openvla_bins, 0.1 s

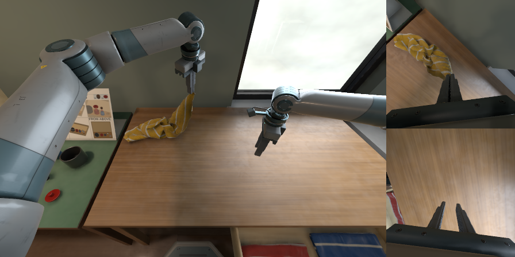R 285 91 631, 0 70 71, 34 -67 66, 34. L -11 -180 675, -1 53 85, 63 -66 41, 2. Base. Head 0 45. Camera 1433, 0 -70 -71

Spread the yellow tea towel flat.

128 128 128 128 128 128 67 128 118 117 134 129 130 10 128 128 128 128 128
